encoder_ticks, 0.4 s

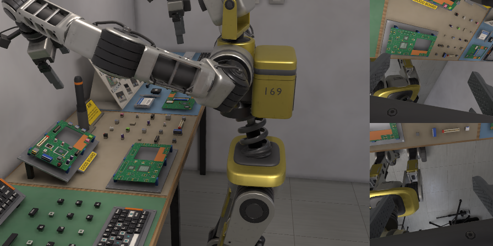R joints 155 56 -110 124 -37 106 -120, 235 -220 1239, -12 -6 -99, 13 -99 4, 110. L joints 126 43 -110 74 -35 90 -140, 475 181 1243, -9 -54 -83, 16 -83 53, 110. Torso joints 465. Base. Camera -31 1197 1569, 16 -90 -41, -98 -17 -2
3811,2689,792,3462,1627,3253,679,110,3483,2539,792,2891,1647,3072,456,110,465,0,0,2048

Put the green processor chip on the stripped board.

3797,2657,765,3419,1579,3232,782,48,3482,2538,792,2890,1647,3073,455,110,465,0,0,2048
